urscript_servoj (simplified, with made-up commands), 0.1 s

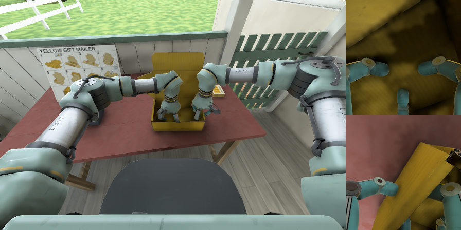R joints 99 29 -110 97 -110 87 128, 510 -138 34, 0 0 -100, -2 100 0, 7, tips 0 -17 131, 7 6 126, -7 6 126. L joints 84 12 -94 85 -128 104 132, 511 14 3, 0 2 -100, -3 100 2, 47, tips 0 32 133, 27 -16 133, -26 -16 133. Torso joints 258. Base. Head 0 49. Camera 97 3 512, 66 0 -75, 0 -100 0
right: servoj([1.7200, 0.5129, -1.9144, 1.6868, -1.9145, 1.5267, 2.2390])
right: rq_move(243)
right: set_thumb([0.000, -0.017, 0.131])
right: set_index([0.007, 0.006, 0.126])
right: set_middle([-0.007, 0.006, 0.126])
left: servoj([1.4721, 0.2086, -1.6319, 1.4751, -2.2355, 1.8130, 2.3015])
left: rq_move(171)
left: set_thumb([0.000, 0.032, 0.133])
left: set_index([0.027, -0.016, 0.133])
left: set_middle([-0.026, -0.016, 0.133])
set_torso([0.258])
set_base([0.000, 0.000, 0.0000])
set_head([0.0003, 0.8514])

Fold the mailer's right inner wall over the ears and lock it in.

right: servoj([1.7082, 0.5108, -1.9166, 1.6788, -1.9183, 1.5179, 2.2376])
right: rq_move(255)
right: set_thumb([0.000, -0.003, 0.123])
right: set_index([-0.002, -0.001, 0.120])
right: set_middle([0.002, -0.001, 0.119])
left: servoj([1.4612, 0.1987, -1.6474, 1.4627, -2.2424, 1.8104, 2.3004])
left: rq_move(148)
left: set_index([0.036, -0.022, 0.139])
left: set_middle([-0.034, -0.022, 0.138])
set_base([0.000, 0.000, 0.0001])
set_head([-0.0002, 0.8493])
